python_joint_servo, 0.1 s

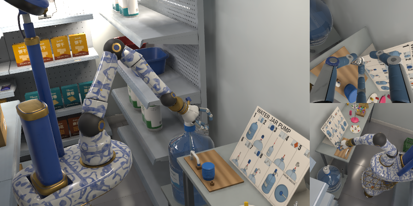R joints -27 34 -47 126 -39 -23 115, 585 -134 177, 68 -22 -70, 8 -93 37, 33, tips 0 -21 146, 28 16 147, -18 10 146. Torso joints 577. Camera -461 -1278 1001, 51 76 -41, 80 -59 -9
arm.servo_j([-0.479, 0.592, -0.823, 2.206, -0.673, -0.408, 2.015])
arm.gripper.move(0.033)
arm.move_thumb(0.000, -0.021, 0.146)
arm.move_index(0.028, 0.016, 0.147)
arm.move_middle(-0.018, 0.010, 0.146)
torso.move(0.577)

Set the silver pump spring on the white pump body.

arm.servo_j([-0.519, 0.563, -0.769, 2.171, -0.740, -0.379, 2.032])
arm.gripper.move(0.018)
arm.move_thumb(0.000, -0.017, 0.145)
arm.move_middle(-0.014, 0.007, 0.145)
